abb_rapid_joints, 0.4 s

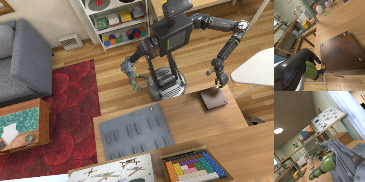R joints -24 26 72 142 86 -49 56, 316 -398 1211, 79 61 -8, 60 -73 32, 96, tips 15 -12 123, 21 106 124, 4 106 125, -13 107 122, -28 104 102. L joints 96 42 -113 112 48 -67 92, 510 166 932, 0 -1 -100, -99 -14 0, 9, tips 16 -30 124, 15 -64 125, 6 -44 74, -9 -40 66, -22 -39 59. Torso joints 447. Base. Camera 813 -540 2226, -42 7 -91, 44 89 -14
T_ROB_R: MoveAbsJ [-23.9,25.9,71.9,142.4,86.2,-48.8,56.5], vmax, fine, tool0;
T_ROB_R: g_MoveTo 96.0;
T_ROB_R: Set_thumb [14.9,-12.0,123.1];
T_ROB_R: Set_index [21.1,105.6,124.2];
T_ROB_R: Set_middle [3.9,106.3,125.3];
T_ROB_R: Set_ring [-12.5,106.7,121.6];
T_ROB_R: Set_little [-28.2,104.4,102.2];
T_ROB_L: MoveAbsJ [95.9,42.2,-112.6,111.7,47.6,-67.2,91.9], vmax, fine, tool0;
T_ROB_L: g_MoveTo 9.2;
T_ROB_L: Set_thumb [15.6,-29.8,124.0];
T_ROB_L: Set_index [15.1,-64.2,125.2];
T_ROB_L: Set_middle [6.5,-43.9,73.7];
T_ROB_L: Set_ring [-9.5,-40.0,65.8];
T_ROB_L: Set_little [-21.6,-39.1,59.0];
Set_torso [446.6];
Set_base [0.0,0.0,0.0];

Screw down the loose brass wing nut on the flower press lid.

T_ROB_L: MoveAbsJ [91.6,27.6,-106.8,99.2,59.5,-97.3,129.4], vmax, fine, tool0;
T_ROB_L: Set_thumb [15.9,-29.6,124.1];
T_ROB_L: Set_index [15.2,-63.6,125.2];
T_ROB_L: Set_middle [6.4,-44.1,73.4];
T_ROB_L: Set_ring [-9.5,-39.9,65.8];
T_ROB_L: Set_little [-21.4,-39.1,58.6];
Set_base [0.0,-0.1,0.0];
